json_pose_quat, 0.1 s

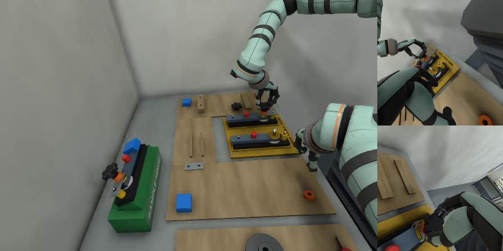R 303 -340 82, 0 0 -100, -91 -41 0, 34, tips 12 13 104, 20 60 105, 6 60 105. L 291 -54 98, -1 0 -100, 1 100 0, 30, tips 13 -10 91, 13 -69 91, 5 -36 62. Base. Camera 528 300 501, 8 -79 -60, -99 -2 -11
{"right": {"position": [0.303, -0.340, 0.082], "rotation": [0.001, 0.839, -0.544, 0.000], "gripper": 0.034, "thumb": [0.012, 0.013, 0.104], "index": [0.020, 0.060, 0.105], "middle": [0.006, 0.060, 0.105]}, "left": {"position": [0.291, -0.054, 0.098], "rotation": [0.005, -0.003, -1.000, 0.001], "gripper": 0.030, "thumb": [0.013, -0.010, 0.091], "index": [0.013, -0.069, 0.091], "middle": [0.005, -0.036, 0.062]}, "base": [0.000, 0.000, 0.000]}

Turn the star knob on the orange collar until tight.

{"right": {"position": [0.302, -0.339, 0.083], "rotation": [0.001, 0.696, -0.718, 0.000], "gripper": 0.019, "thumb": [0.015, 0.035, 0.100], "index": [0.019, 0.049, 0.103], "middle": [0.005, 0.050, 0.101]}, "left": {"position": [0.290, -0.055, 0.098], "thumb": [0.012, -0.010, 0.091]}}
